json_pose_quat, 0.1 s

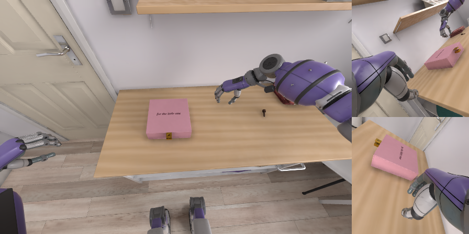R 536 -284 872, 0 0 -100, 35 94 0, 40, tips 15 20 124, 21 74 125, 4 75 125, -13 75 121. L 334 411 907, 43 -37 -82, -62 54 -57, 30, tips 15 -24 124, 21 -70 125, 4 -69 125, -12 -70 122. Base. Head -5 55. Camera 156 -5 1309, 57 -5 -82, -9 -100 0
{"right": {"position": [0.536, -0.284, 0.872], "rotation": [0.000, -0.178, -0.984, 0.001], "gripper": 0.040, "thumb": [0.015, 0.020, 0.124], "index": [0.021, 0.074, 0.125], "middle": [0.004, 0.075, 0.125], "ring": [-0.013, 0.075, 0.121]}, "left": {"position": [0.334, 0.411, 0.907], "rotation": [0.125, -0.395, 0.868, -0.272], "gripper": 0.030, "thumb": [0.015, -0.024, 0.124], "index": [0.021, -0.070, 0.125], "middle": [0.004, -0.069, 0.125], "ring": [-0.012, -0.070, 0.122]}, "base": [0.000, 0.000, 0.000], "head": [-0.086, 0.961]}

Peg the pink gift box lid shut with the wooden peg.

{"right": {"position": [0.536, -0.285, 0.872], "rotation": [0.000, -0.178, -0.984, 0.000], "thumb": [0.015, 0.019, 0.124], "index": [0.021, 0.075, 0.126]}, "left": {"position": [0.334, 0.411, 0.908], "rotation": [0.126, -0.395, 0.868, -0.272], "thumb": [0.015, -0.025, 0.124], "middle": [0.004, -0.069, 0.126], "ring": [-0.012, -0.071, 0.122]}, "base": [-0.001, -0.023, 0.000]}
